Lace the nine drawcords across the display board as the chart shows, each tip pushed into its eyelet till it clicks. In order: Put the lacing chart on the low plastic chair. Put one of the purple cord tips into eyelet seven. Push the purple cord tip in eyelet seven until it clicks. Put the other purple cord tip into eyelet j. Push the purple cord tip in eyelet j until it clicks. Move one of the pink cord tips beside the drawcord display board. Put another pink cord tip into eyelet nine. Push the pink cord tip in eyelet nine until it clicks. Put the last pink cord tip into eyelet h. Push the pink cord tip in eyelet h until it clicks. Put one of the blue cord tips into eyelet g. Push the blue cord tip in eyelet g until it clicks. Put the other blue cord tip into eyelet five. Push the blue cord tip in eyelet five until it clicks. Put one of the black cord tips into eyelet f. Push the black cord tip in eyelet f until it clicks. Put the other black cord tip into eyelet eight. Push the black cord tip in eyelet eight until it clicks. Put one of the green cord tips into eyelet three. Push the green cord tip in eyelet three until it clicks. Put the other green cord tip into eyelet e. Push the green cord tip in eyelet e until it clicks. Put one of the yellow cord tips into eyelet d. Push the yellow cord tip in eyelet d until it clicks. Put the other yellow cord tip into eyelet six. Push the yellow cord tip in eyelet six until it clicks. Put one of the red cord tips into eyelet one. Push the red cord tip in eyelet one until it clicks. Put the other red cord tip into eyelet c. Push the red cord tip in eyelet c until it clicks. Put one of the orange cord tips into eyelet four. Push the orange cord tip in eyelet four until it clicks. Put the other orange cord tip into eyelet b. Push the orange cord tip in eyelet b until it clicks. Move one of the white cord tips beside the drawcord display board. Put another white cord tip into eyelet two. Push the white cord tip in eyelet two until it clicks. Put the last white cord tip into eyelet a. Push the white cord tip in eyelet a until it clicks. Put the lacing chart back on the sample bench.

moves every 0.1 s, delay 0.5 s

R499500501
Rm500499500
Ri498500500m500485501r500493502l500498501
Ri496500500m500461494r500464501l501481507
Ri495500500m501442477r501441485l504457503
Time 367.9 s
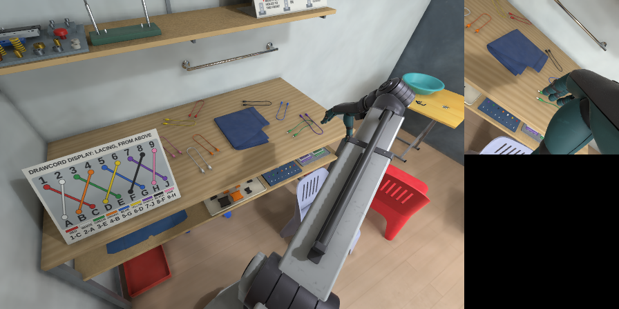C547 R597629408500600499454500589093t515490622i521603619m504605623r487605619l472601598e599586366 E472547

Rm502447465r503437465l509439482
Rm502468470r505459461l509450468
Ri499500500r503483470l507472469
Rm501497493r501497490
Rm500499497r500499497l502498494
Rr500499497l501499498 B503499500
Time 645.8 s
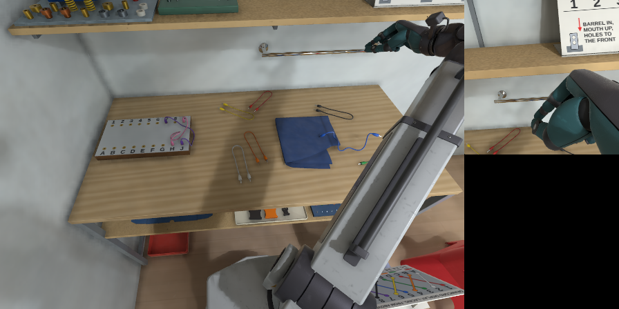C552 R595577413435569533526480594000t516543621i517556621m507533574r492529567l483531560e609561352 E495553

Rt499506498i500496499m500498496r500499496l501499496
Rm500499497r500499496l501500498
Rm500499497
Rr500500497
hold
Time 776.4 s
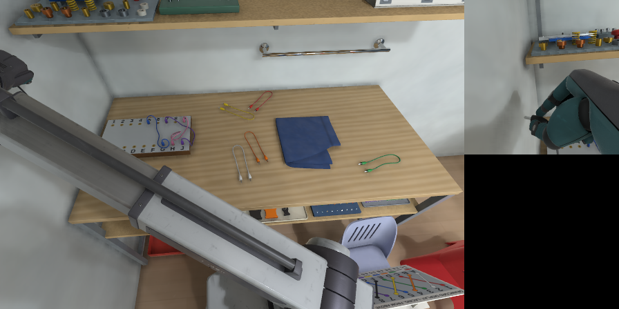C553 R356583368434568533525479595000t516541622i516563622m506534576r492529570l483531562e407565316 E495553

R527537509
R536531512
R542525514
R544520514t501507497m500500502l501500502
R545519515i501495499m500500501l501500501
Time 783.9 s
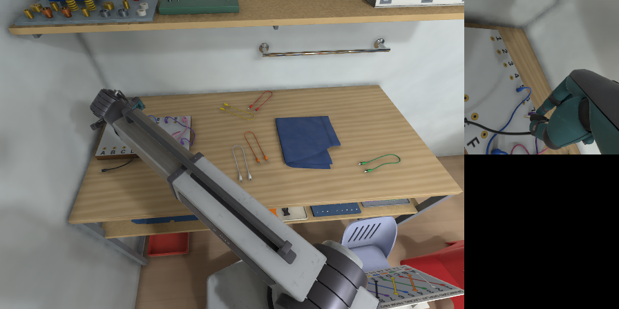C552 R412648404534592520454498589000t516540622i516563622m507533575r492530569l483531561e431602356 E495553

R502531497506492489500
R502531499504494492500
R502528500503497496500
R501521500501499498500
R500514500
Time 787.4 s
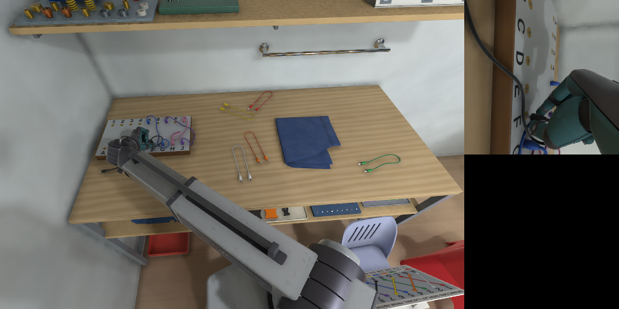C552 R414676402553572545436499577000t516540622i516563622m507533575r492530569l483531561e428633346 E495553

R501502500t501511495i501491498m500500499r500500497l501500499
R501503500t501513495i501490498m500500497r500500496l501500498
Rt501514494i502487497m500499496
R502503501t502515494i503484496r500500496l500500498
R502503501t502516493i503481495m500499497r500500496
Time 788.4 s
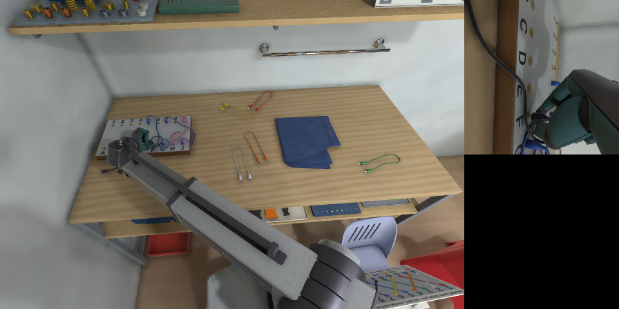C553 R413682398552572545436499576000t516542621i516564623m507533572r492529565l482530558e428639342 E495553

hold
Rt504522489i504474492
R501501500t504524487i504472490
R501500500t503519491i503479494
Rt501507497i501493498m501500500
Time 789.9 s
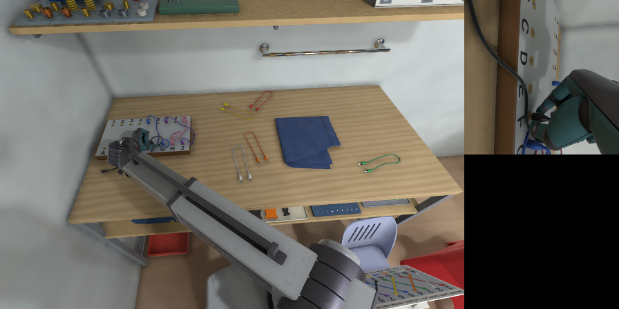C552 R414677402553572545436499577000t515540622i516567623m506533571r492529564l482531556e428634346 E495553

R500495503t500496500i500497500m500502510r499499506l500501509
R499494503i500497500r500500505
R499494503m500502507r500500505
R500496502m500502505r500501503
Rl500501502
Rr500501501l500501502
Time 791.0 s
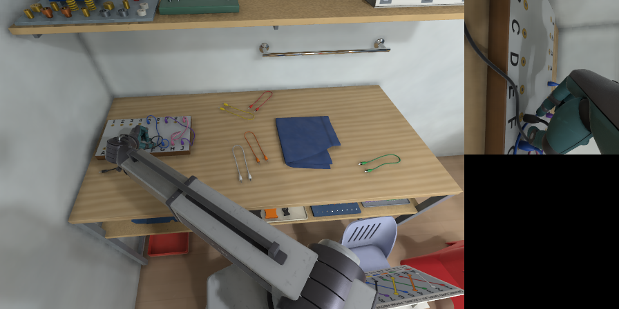C552 R413675403553572545436499577003t515532622i516564622m506536587r492531577l482532569e427632346 E495553

Rt500504500i500499500
Rt500504500i501496499
Rt500504500i501495499
Rt500504500
Rt501507497i501495499m500499499r500499498l501500499
Rt501512494i501490498m500498496r500499496l502499496
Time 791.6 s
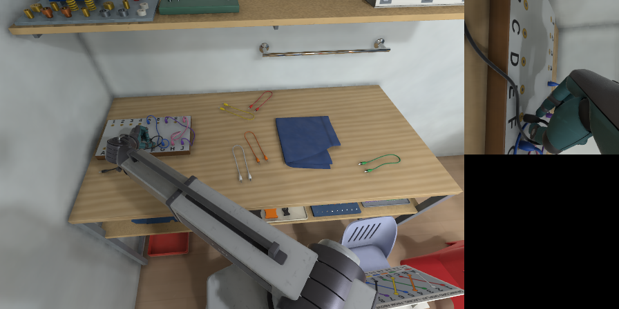C552 R413675403553572545436499577000t515538622i516563622m506536587r491532579l481532571e427632346 E495553

Rt501512494
Rt501513495i501489497m500498496r500499496l502499496
R502500500t501514495i502488497m500498496r500499496l502500496
Rt502515494i502488496m500498496r500499496l502500496
Rt501516494i502487496m500498496r500499496l501499496
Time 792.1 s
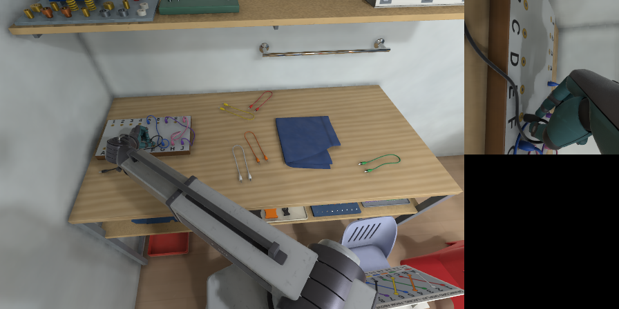C552 R413675403553572545436499577000t515540622i516560622m506537587r491531578l482532570e427632346 E495553

R501501501i502486496m501498496r500499496l501499496
R501502501t501517493m501498496r500499496
Rt502518492i503483494m501498496r500499496l500500498
R501503501499500499500t502522490i503481493m500498496r500499496l500501499
R501504500t503524489i504478492r500500496l500501499
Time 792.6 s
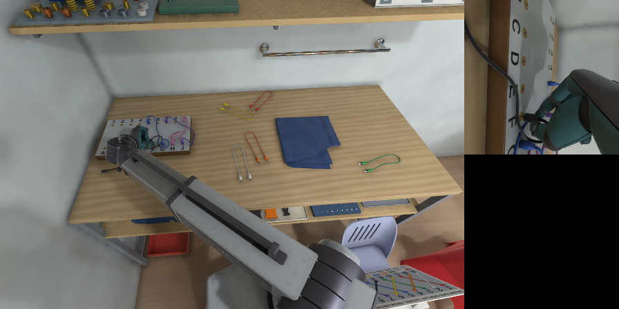C552 R414675403553572545436499577000t516540622i516559622m506535583r491530573l484531563e428632346 E495553

R501505500t504526487i505475490m500499496r500500496l500501499
R502505501t504527486i505474489r500500496l500501499
R502506501m501499496r500500496
R502507501m501499496
R502508501
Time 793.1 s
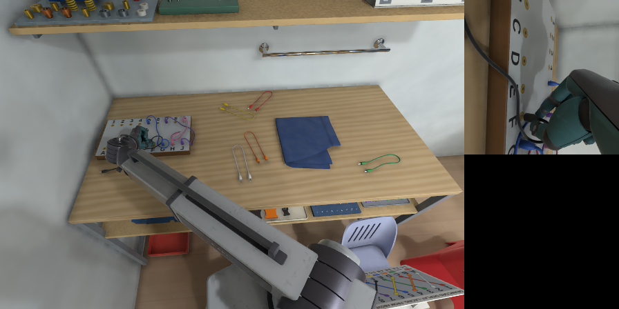C553 R413679399553572545436500576000t515541622i516559622m506535582r492528568l483530559e427637343 E495553

R502508501
R502508500m500499496
hold
R502506500
Ri505473489m500499496
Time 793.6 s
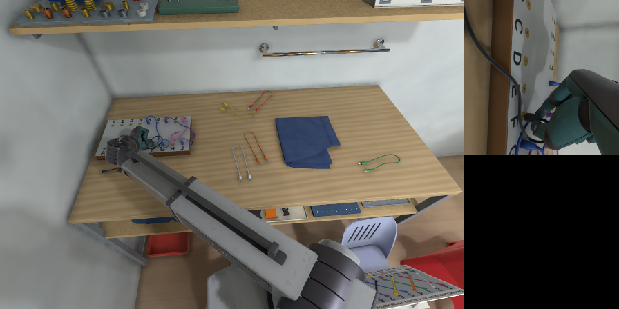C553 R413680399553572545435499576000t514542622i516559622m507535580r492529565l483531557e427638343 E495553

hold
Rm500499496
R502503501t505523488i505475490m500499498r500500499l500500502
R502501501t503509495i502486496m500500504r500500503l500501504
R501500500t501494500i500499500m500501505r500502510l500501511
Rt501489501i500504501m500500509r500501508l500500509
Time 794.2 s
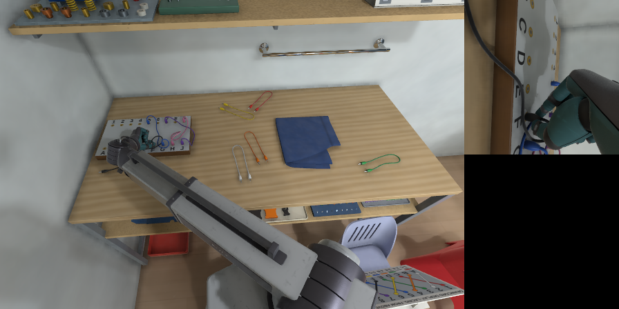C553 R413681399553572545435499576000t514543621i516560622m506535576r492529565l483531556e427639343 E495553

R501498499t501488501i500504501m500501507l500500506
R499493498i500504501m500501506r500501503l500500502
R495486497499500502500t500497500i499502500m500502504r500501503l500501502
R492481494497501504500m500501503l500501502
R491482493494502507500t500501500i500499500r499501503l500501504
R489485493492504510500i500499500
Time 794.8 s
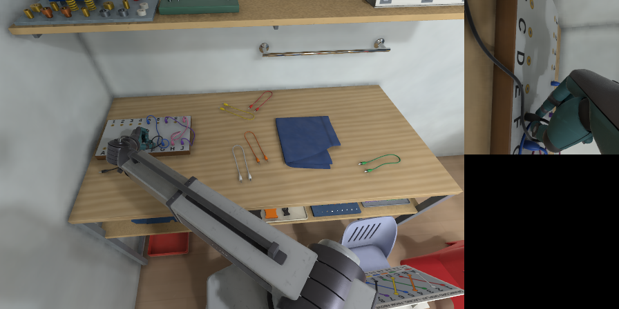C552 R414677402553572544436500577000t515536622i516563622m506535581r492530574l482531565e427633346 E495553

R489489493490505512500l500500502
R490492493489505514500l500500501
R491495493489504514500l500500501
R491496494490504514500
R492498494490505515500
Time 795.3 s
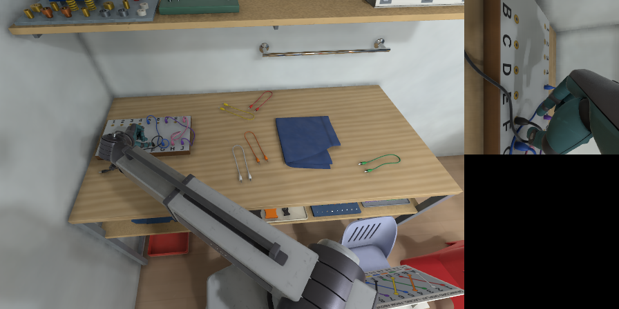C552 R410669399548579539438500578005t515531622i515565623m506536587r491531578l482532569e426623346 E495553

R492499494490505515500
R493499495490505515500
R493500495490505515500
R493500494491505515500
R493500495492505516500
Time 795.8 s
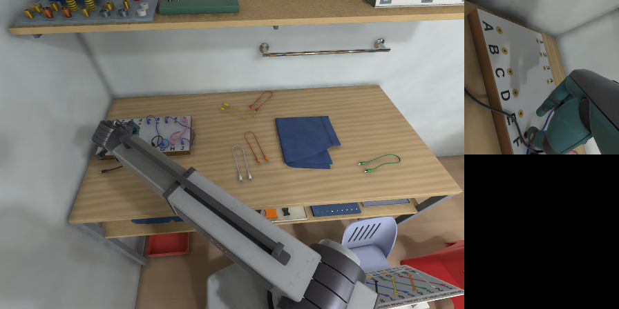C552 R403666394528594518445500583004t515531622i515564623m506536587r491531579l482532570e428616349 E495553

R493501495492505516500
R493502494491505516500
R493502494492504516500
R493501494493505516500
R493502494493505516500
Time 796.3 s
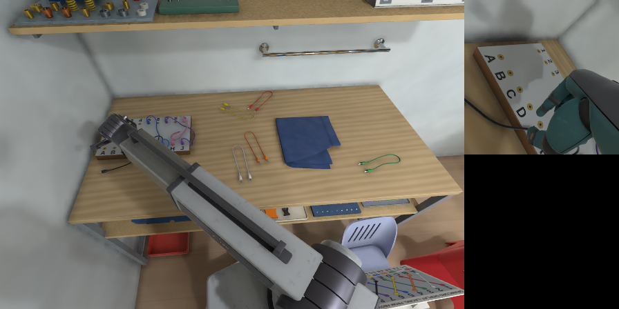C552 R397666389498600498454501589004t515531622i515564623m506536587r491531579l482532570e433615351 E495553

R493504494493505516500
R493505494493505517500
R492506493493505517500
R491508492494505516500
R490510492494505516500
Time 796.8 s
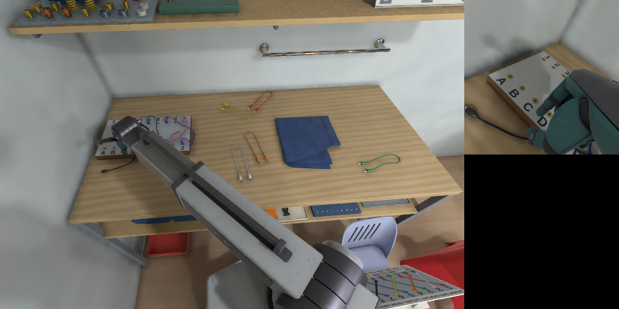C552 R391667385471595486461502592004t515531622i515564623m506536587r491531579l482532570e440620351 E495553

R490513493495504514500
R490517494497503511500
R491518496498502507500
R494515498
R497510500
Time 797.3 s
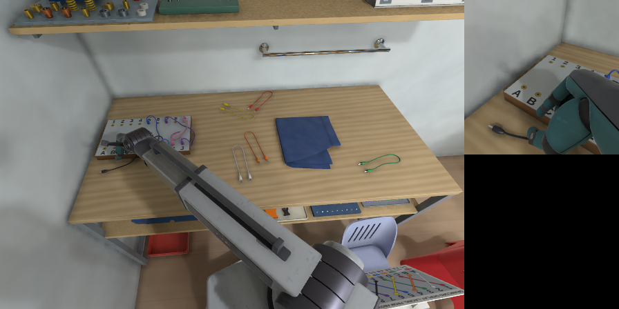C552 R385670381442579479470503595004t515531622i515564623m506536587r491531579l482532570e445630349 E495553

hold
hold
hold
R495502499
R488505497
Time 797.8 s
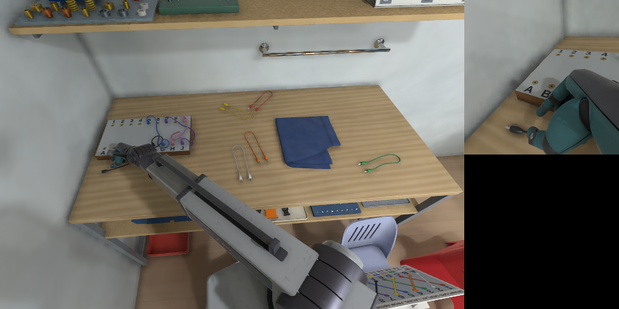C552 R380678378431569478473503596004t515531622i515564623m506536587r491531579l482532570e443640347 E495553

R482509495
R480511493
R483512495
R488511497
R494509498
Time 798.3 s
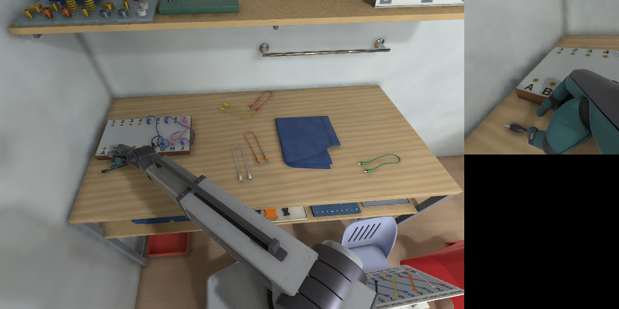C552 R378680377431569479473503596004t515531622i515564623m506536587r491531579l482532570e441641346 E495553

R498505500
R500502501
hold
hold
hold
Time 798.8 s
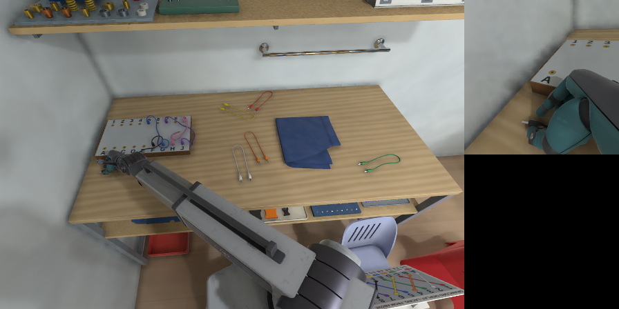C552 R369686374431569478473503596004t515531622i515564623m506536587r491531579l482532570e433647344 E495553

hold
hold
R501501501
Rl501501501
hold
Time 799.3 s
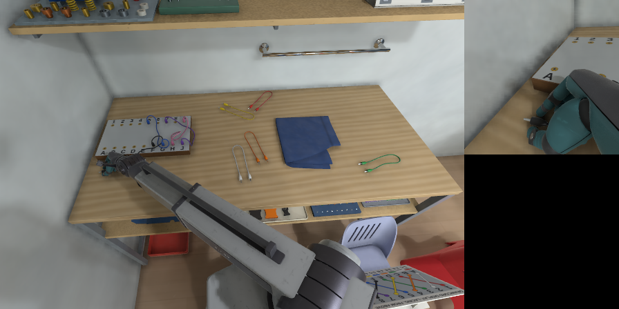C552 R369687374431569479473503596004t515531622i515564623m506536587r491531579l482532570e433647344 E495553

hold
Rt500502500i500498500l500500501
Rt500505500i501495499
Rt500505500
Rt500505500
Rt499504500i499503501
Rt499500500i499504501
R500501501t500504498m500500499r500499498l499500500
